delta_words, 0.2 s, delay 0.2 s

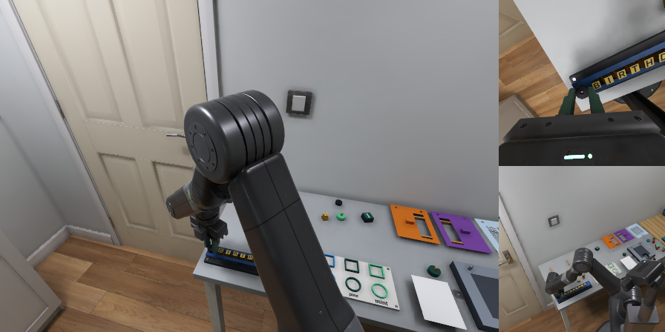R -120 655 501, 0 100 0, 81 0 -59, 24. Base. Camera 1506, 0 57 82, 100 0 0

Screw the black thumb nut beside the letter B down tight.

R right 0 cw 23 close 24 B500500500
